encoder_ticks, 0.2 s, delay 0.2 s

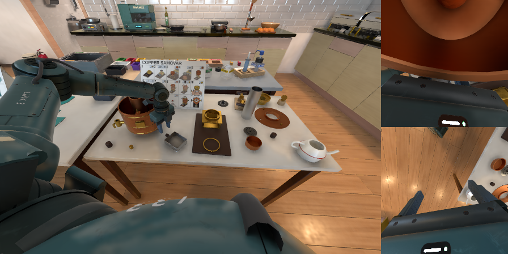R joints 106 75 -74 120 -69 115 -90, 329 -331 333, 0 0 -100, 64 76 0, 110. L joints 98 53 -119 93 90 -68 112, 483 325 66, 1 6 -100, 96 -30 -1, 41. Torso joints 339. Base. Head 22 45. Camera 105 30 529, 66 26 -70, 37 -93 0
3259,2903,1209,3409,1265,3360,1025,110,3161,2649,689,3103,3076,1269,3323,41,339,0,0,2048,2296,2556

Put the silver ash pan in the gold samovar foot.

3259,2903,1209,3409,1265,3360,1025,110,3140,2642,687,3098,3064,1288,3330,41,339,0,0,2048,2296,2556
